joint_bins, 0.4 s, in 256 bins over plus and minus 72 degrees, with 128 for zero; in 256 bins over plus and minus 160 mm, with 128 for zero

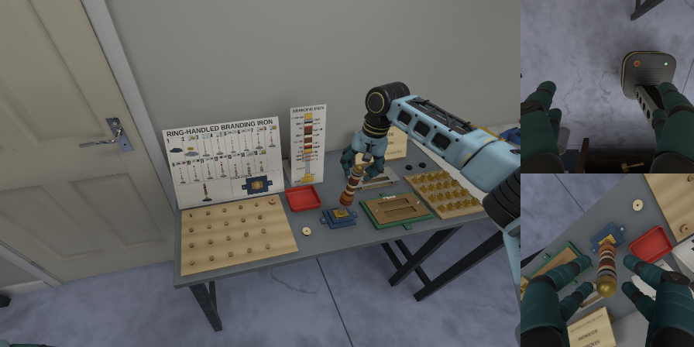R joints 73 53 -70 69 78 -92 -40, 552 -395 1046, 0 -1 -100, 59 81 -1, 35, tips 19 -26 131, 19 26 131, -19 26 131, -19 -26 131. L joints 85 114 -106 143 -105 77 -59, 251 370 1009, 0 0 -100, 0 -100 0, 112, tips 19 66 131, 19 -66 131, -19 -66 131, -19 66 131. Torso joints 820. Base. Head -12 45. Camera 133 -17 1523, 69 -15 -71, -21 -98 0

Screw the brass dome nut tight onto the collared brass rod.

129 130 126 126 130 130 43 81 128 128 128 128 128 128 128 128 128 128 128 128 128 128 128 128 128 128 128 255 128 128 128 128 128 128 128 128 128 128 128 128 128 128 128 128 128 128
